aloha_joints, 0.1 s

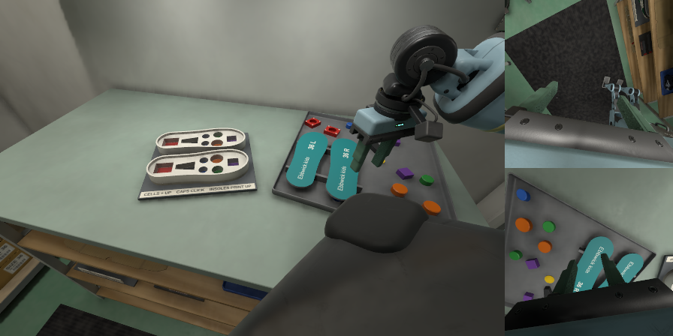R joints 133 106 -85 134 -79 106 -127, 280 -461 114, -1 1 -100, 41 91 1, 45. L joints 38 121 14 98 126 -106 15, 359 480 319, 0 0 -100, 0 -100 0, 110. Torso joints 374. Base. Head -41 44. Camera 188 -55 420, 54 -48 -69, -66 -75 0
[0.665, 2.115, 0.249, 1.719, 2.191, -1.849, 0.267, 1.00, 2.323, 1.845, -1.481, 2.332, -1.379, 1.845, -2.210, 0.41, 0.374, 0.000, 0.000, 0.000, -0.724, 0.762]

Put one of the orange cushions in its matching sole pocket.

[0.661, 2.108, 0.251, 1.723, 2.185, -1.849, 0.271, 1.00, 2.260, 1.997, -1.511, 2.301, -1.462, 1.788, -2.369, 0.41, 0.377, 0.000, 0.000, 0.000, -0.723, 0.762]
